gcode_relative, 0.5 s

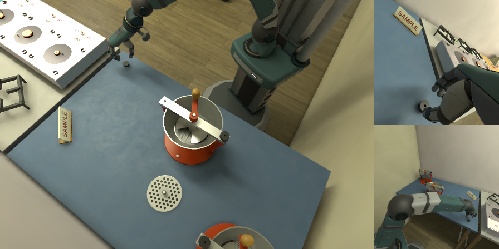R 643 -224 65, 0 1 -100, 92 -39 0, 36, tips 15 21 124, 21 72 125, 4 72 125. Camera 798 433 741, -26 -34 -90, -83 56 3

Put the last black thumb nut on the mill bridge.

G91 G1 X0.6 Y-3.6 Z-14.1 A-0.2 B0.0 C-0.4 S36.1
